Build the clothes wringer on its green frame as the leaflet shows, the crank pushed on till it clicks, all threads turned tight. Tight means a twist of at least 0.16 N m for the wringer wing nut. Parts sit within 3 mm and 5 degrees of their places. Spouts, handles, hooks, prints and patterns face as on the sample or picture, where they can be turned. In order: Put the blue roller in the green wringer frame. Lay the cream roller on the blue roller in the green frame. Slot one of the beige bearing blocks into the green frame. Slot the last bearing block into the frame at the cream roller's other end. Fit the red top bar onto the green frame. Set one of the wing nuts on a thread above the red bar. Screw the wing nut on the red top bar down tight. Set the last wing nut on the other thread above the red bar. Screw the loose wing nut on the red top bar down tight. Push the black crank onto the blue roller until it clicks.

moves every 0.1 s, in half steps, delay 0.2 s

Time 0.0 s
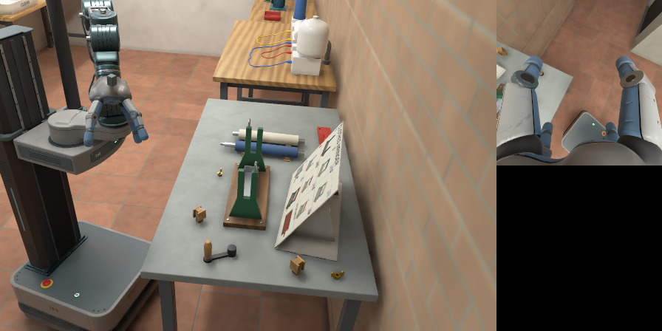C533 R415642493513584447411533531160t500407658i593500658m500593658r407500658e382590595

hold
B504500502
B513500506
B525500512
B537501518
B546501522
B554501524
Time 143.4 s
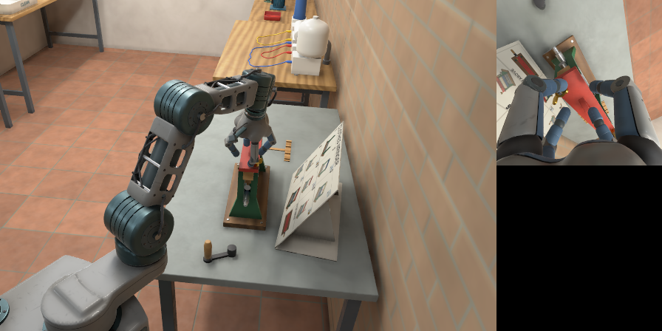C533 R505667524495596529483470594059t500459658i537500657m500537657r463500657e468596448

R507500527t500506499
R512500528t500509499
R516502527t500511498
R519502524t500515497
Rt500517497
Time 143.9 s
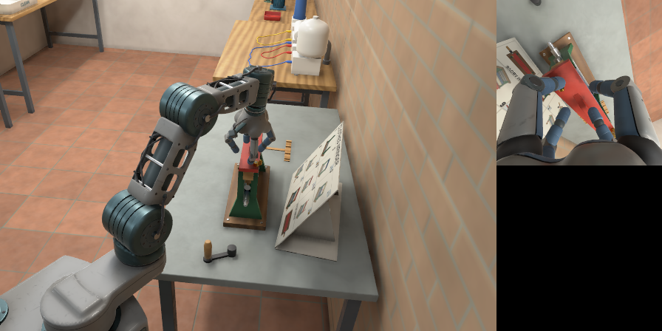C533 R505667528495596527485472595065t500453659i537500657m500537657r463500657e470599452

Rt500519496
R517504516t500521495
Rt500523495
Rt500524494
Rt500525494
R515502519t500526493
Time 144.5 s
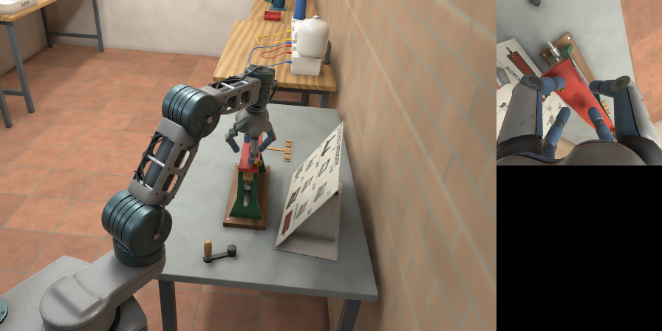C533 R505667529494596526486473595064t500454659i537500657m500537657r463500657e471601454

R510500508t500527493
R502498493t500527492
R498478486t500526492
R496452485
R497438482505506497500t500515494
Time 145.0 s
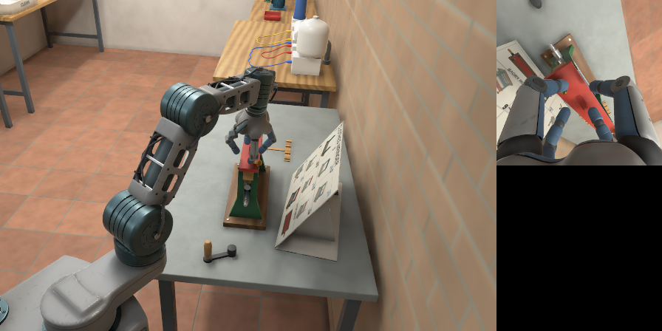C533 R506668527495596527486472595055t500463658i537500657m500537657r463500657e470599451

R498444476504520499500t500495501
R497456474504526499500t500483506
R498470476502524499500t500482506
R498484486502516499500
R500494494t500495501
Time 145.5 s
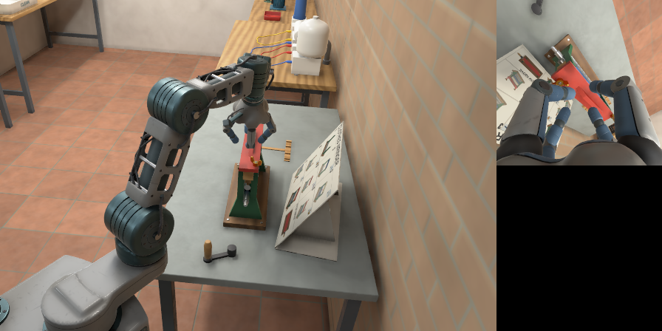C533 R504654521500595532496468595044t500474654i537500657m500537657r463500657e464593444

hold
hold
R497490490502510499500t500505500i495500500m500495500r505500500
R496480478504524499500
R494474469506534500500t500505500i495500500m500495500r505500500e453484471
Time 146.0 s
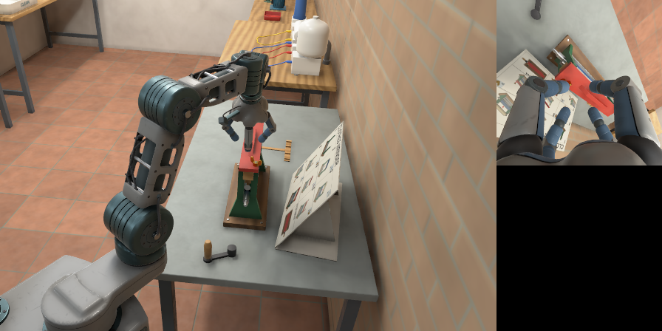C533 R504652519502595532503468595055t500463657i537500657m500537657r463500657e461592441

R495472466508538500500t500501500i498500500m500498500r502500500
R496470464510540499500t500507498i490500497m500490497r510500497
R495468460513542501500t500502500i497500500m500498500r503500500
R495468460513542503500t500507498i490500497m500490497r510500497
R496470462513542503500t500499501i501500501m500501501r499500501
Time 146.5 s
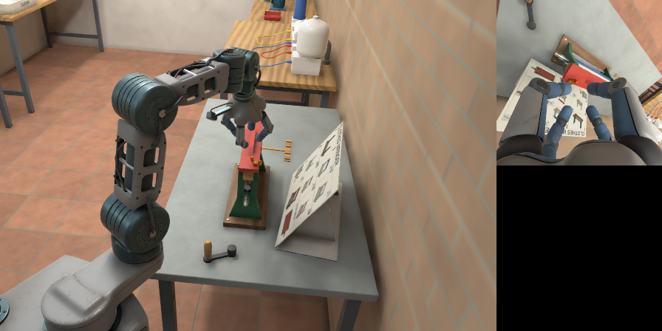C533 R503646512513592537530461587041t500470657i530500657m500530657r470500657e449588433

R496470462515542502500t500498501i503500501m500503501r497500501
R494470462518540504500i505500502m500505502r495500502
R494472462518540504500
R496476464516540506500
R495482466515540510500
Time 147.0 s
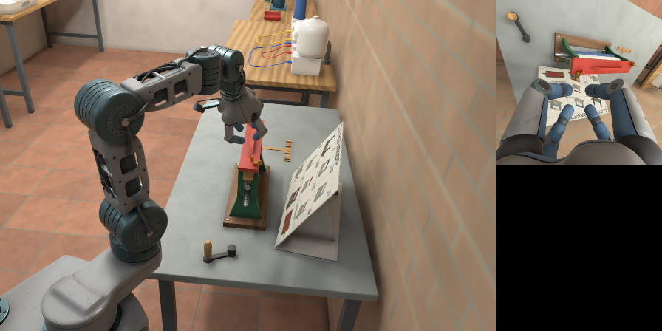C533 R502637501526587543562451562038t500471657i528500657m500528657r472500657e436587422

R497490468516540512500
R499500471515540517500
R498510478512538520500
R500522484508538523500
R501530487507538525500
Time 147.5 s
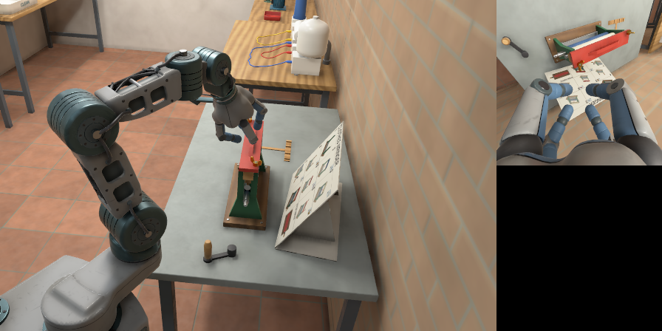C533 R502633492535583544584451525040t500471657i529500658m500529657r471500657e427589415

R500538492505536528500
R500544494504536530500
R501546496500538531500
R501546496500538529500
R501548496499538527500
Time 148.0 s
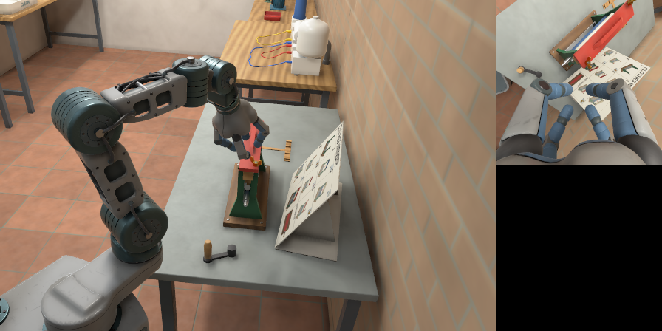C533 R501642489528588538596473491040t500471657i529500658m500529657r471500657e430588416

R502548493497538528500
R501548496495538528500
R501548498495540526500
R501546498494540524500
R501546496494540522500
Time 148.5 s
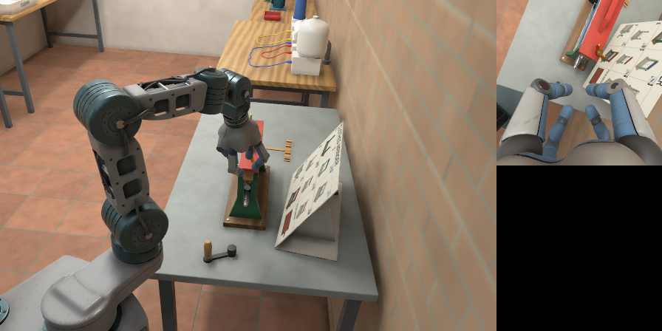C533 R501655487515595527590498456040t500471657i529500658m500529657r471500657e438587422

R501548496492540523500
R501548496492540523500
R501548496489540522500
R501548496489540520500
R501548496488542518500
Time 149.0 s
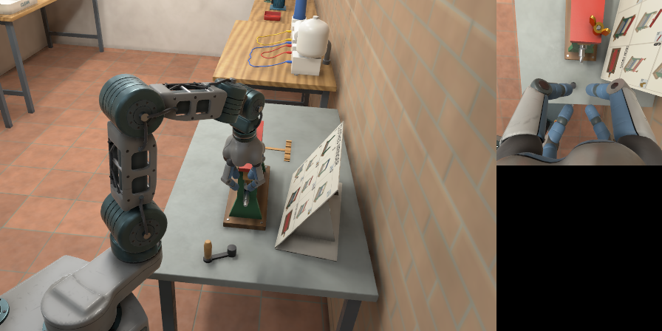C533 R501669486502598517566512425040t500471657i529500658m500529657r471500657e447587430

R501548496486542518500
R501548496484542517500
R501548496484540517500
R501548496483540515500
R501548496483540515500
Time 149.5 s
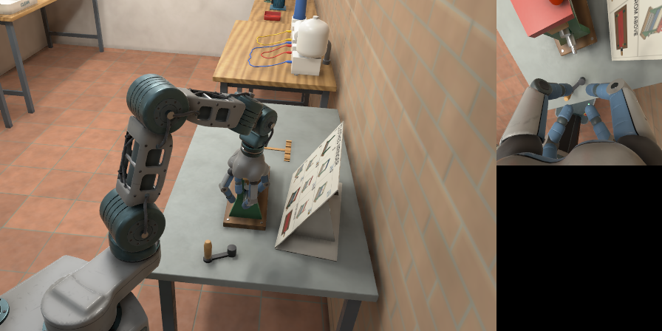C533 R501682484489599506529509405040t500471657i529500658m500529657r471500657e457590438

R501548498481540513500
R501546496478540512500
R501546496480538512500
R501542496480536510500
R501536498481530507500
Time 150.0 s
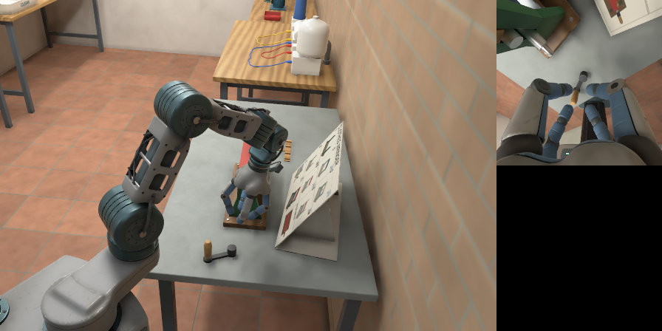C533 R501695483475597496491493401040t500471657i529500658m500529657r471500657e468597447

R499532498485524506500
R499526498489520505500
R501518498490516503500
R500510500494508502500
hold
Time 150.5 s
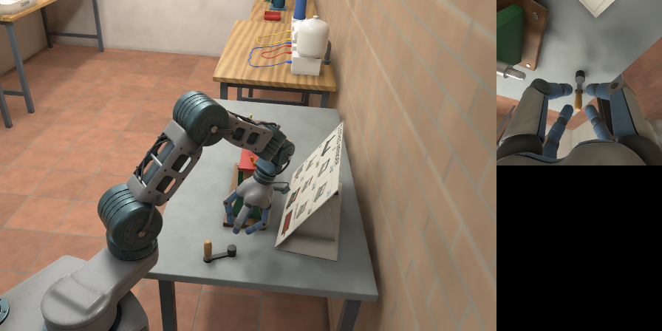C533 R501705482466593489466476409040t500471657i529500658m500529657r471500657e476604452

hold
hold
hold
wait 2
R493520496
R486542493
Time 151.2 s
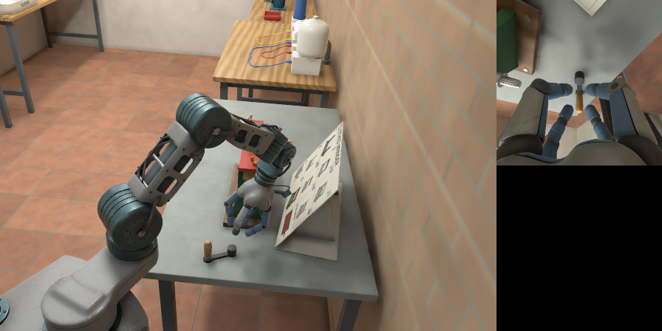C533 R501706482465593487463474411040t500471657i529500658m500529657r471500657e477606453

R484552494
R484550494
R486546493
R491542496499500498500
R495536497
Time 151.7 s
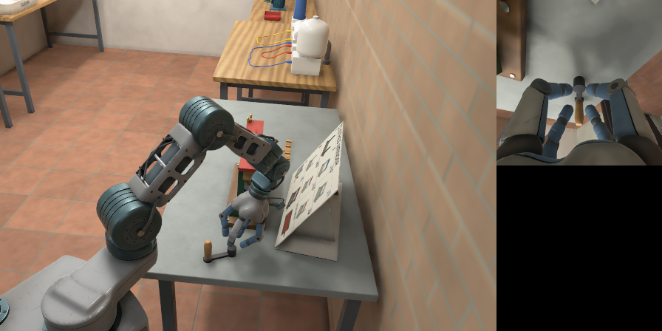C533 R497717480465593487463474411040t500471657i529500658m500529657r471500657e478608455

R498530499
R498524501500500500500
R498518501
R500510500
hold
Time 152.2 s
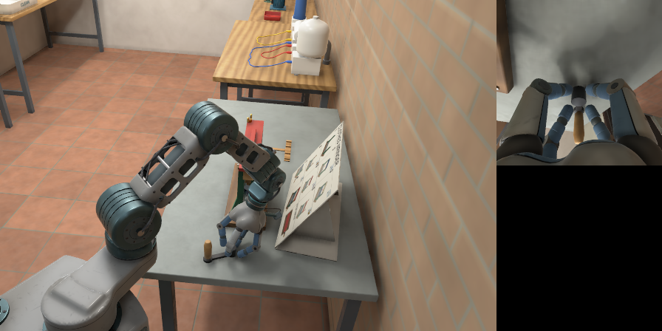C533 R496726480465593487463473411040t500471657i529500658m500529657r471500657e481612458

hold
R500502500t500505500i495500500m500495500r505500500
hold
Rt500505500i495500500m500495500r505500500
Rt500505500i495500500m500495500r505500500
Rt500505500i495500500m500495500r505500500
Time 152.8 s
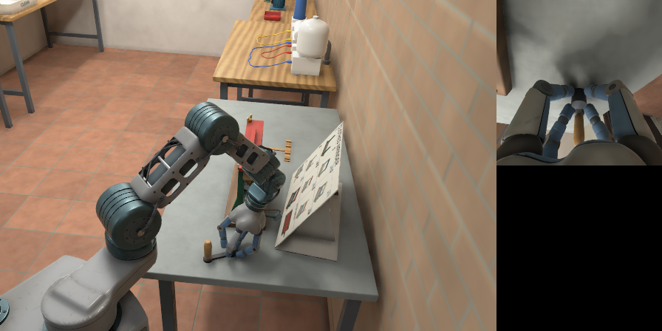C533 R496727480465593487463474411031t500475657i525500657m500525658r475500658e481613458

Rt500499500i498500500m500498500r502500500
Rt500511494i483500491m500483491r517500491
Rt500522487i468500479m500467479r533500479
Rt500529481i458500468m500457468r543500467
Rt500528482i459500469r542500468
R500490500m500459469r541500469
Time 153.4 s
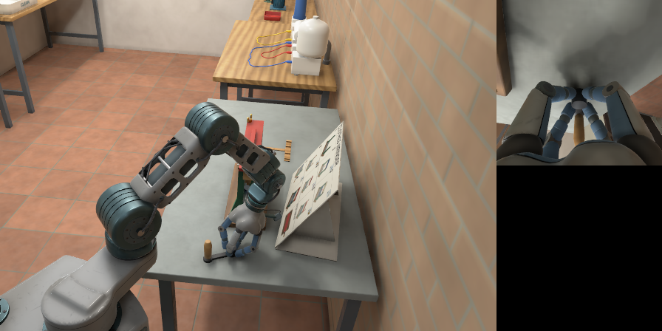C533 R496727480465593487463474411022t500479656i521500657m500521657r479500657e481613458

R500474500t500527484
R501460496504498499500
R506452490508496498500
R509452481513492494500
R516458473520488490500
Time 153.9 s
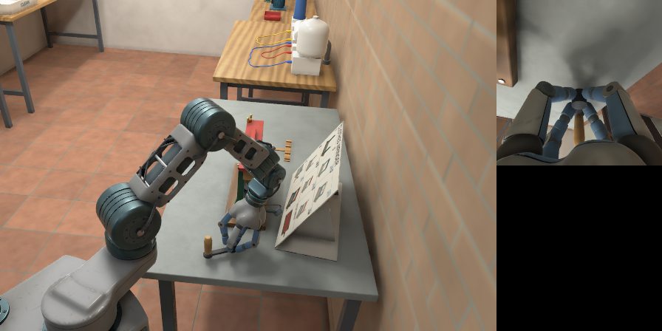C533 R496721479466593488464476410022t500480656i520500656m500521657r479500657e479610456

R520466468525486487500
R523470463527484486500
R523472461529482486500
R523474461529480484500
R523478463528480482500
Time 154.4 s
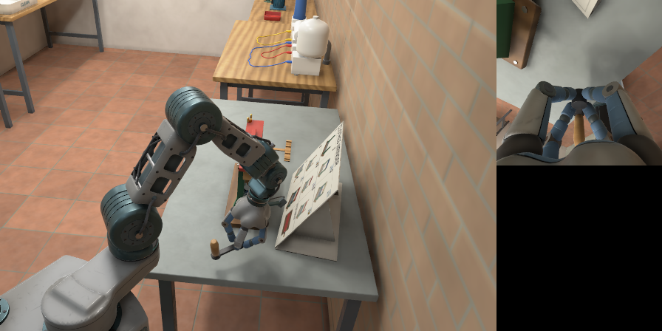C533 R502711472477597506474500403022t500480656i520500656m500521657r479500657e473598444

R523478463528482480500
R521478463528482480500
R520480466526482481500
R517484473526482481500
R514484482528482480500
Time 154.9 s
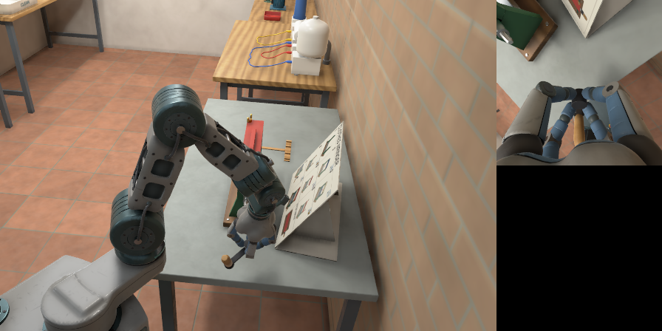C533 R508705462492595529495529404022t500480656i520500656m500521657r479500657e467591429

R510486489528482480500
R507490496526482481500e510502475
R503494503526482481500e514506482
R497496511528482480500t500526485m500458468e520512482
R493498519528482480500e524516483
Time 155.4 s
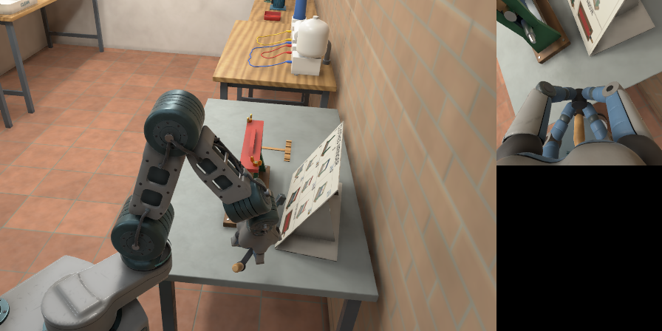C533 R511701459502587549516549414022t500480656i520500656m500521657r479500657e467590419

R493500527528482480500e528522482
R488504534528484480500e532528481
R484506540526484481500e533536485
R482506542526484481500e533542485
R483508544526486481500e535548484
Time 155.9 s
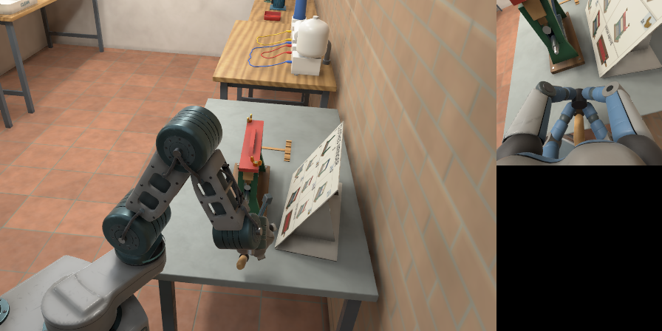C533 R510701466507570571539563433022t500480656i520500656m500521657r479500657e474595415

R483508544526488481500e532556487
R485506543524490481500
R484506542520490482500
R488508539519492485500
R492508539515494488500
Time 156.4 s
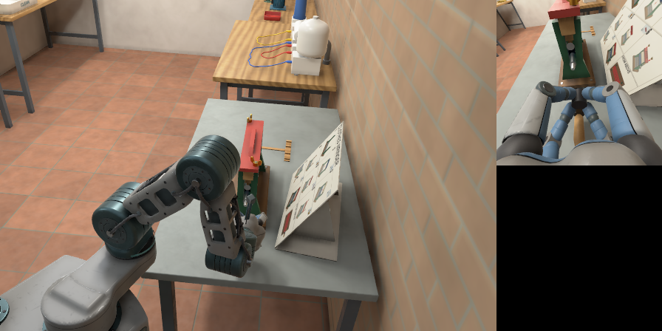C533 R505702480508548587560567457022t500480656i520500656m500521657r479500657e483608411

R495508543510496491500
R499508542507498494500e504526530
R501506535e496518530
R500504523
hold
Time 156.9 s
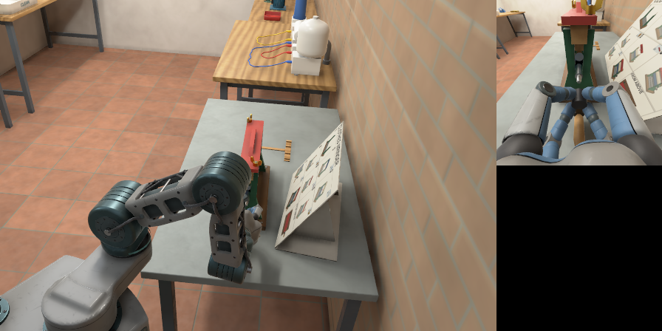C533 R503704491508538592568565467022t500480656i520500656m500521657r479500657e489619414

hold
hold
R500500500r542500468
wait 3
R501500504
R502500508502502499500
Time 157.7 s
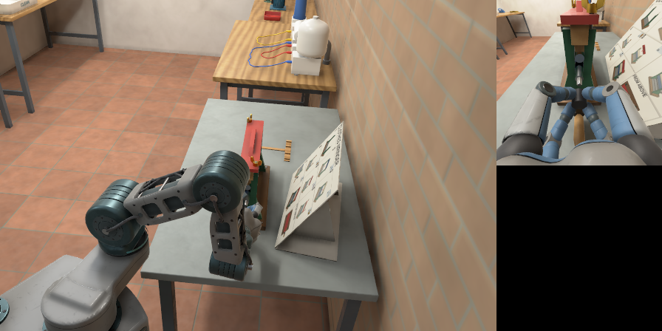C533 R503705493509537592568565467022t500480656i520500656m500521657r479500657e489620417

R501500510
R501498510502502499500
R501498510
R501500510
R501500510
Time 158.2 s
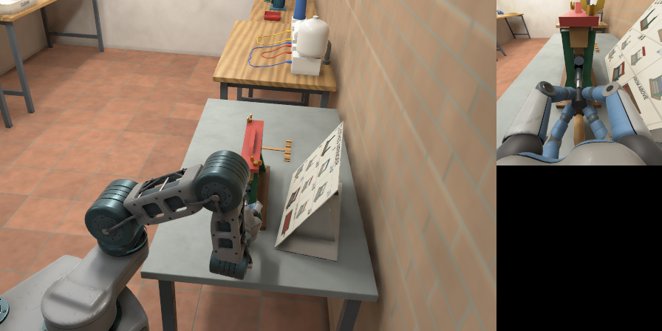C533 R504705495510536593568566467022t500480656i520500656m500521657r479500657e489621418

R501500510
R501500510
R501500510
R501498510
R501498510t500525486m500458467
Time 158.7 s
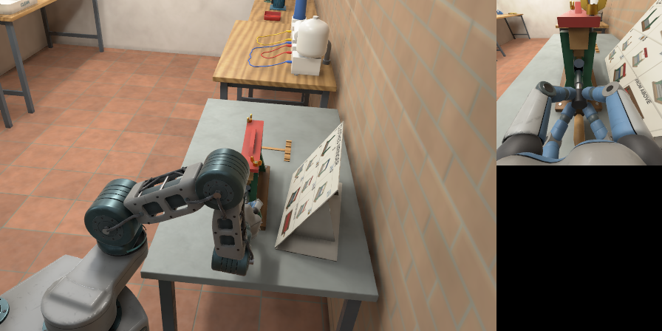C533 R504705498510536593568566467022t500480656i520500656m500521657r479500657e489621421

R501500510
R501500510
R500498508
R500498508
R503500510
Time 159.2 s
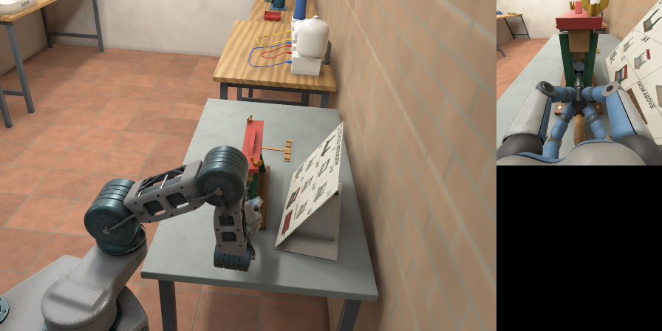C533 R504705501510536593568566467022t500480656i520500656m500521657r479500657e489621424

R501500512
R501498510
R500498508
R501498510
R501498512
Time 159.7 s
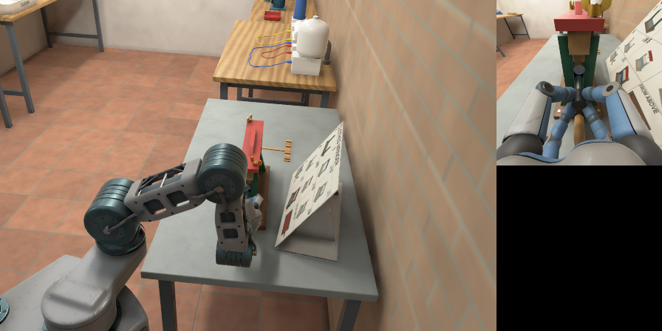C533 R505705503510536593568566467022t500480656i520500656m500521657r479500657e489621426

R501498512
R500500500
hold
hold
hold
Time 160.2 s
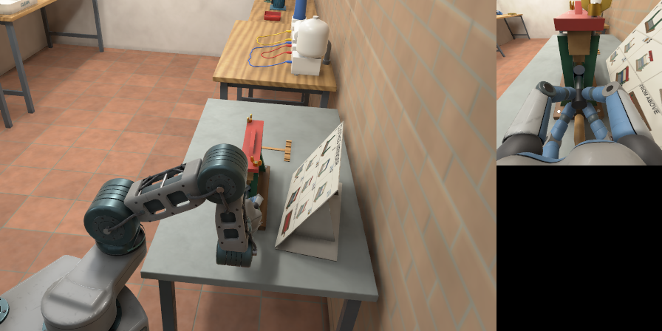C533 R505705504510536593568566467022t500480656i520500656m500521657r479500657e489621426

hold
hold
R499498498
R499498496
hold
R499498496
hold
hold
R500498500
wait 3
R500500500t500524486m499458467r542500467
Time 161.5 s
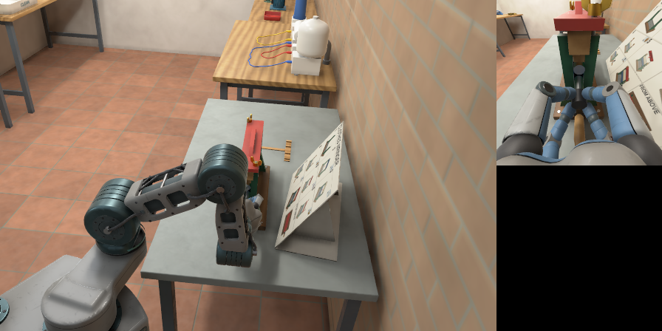C533 R505705504510536593568566467022t500480656i520500656m500521657r479500657e489621426

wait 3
Rt500518491i470500481m499468479r532500479
Rt500505498i491500496m500490496r510500496
Rt500499500i501500500m500501500r499500500
Rt500497500i503500500m500503500r497500500
Rt500495500i505500500m500505500r494500500
Rt500492501i508500500m500507500r493500500
Rr494500500
Rr497500500
R499500496
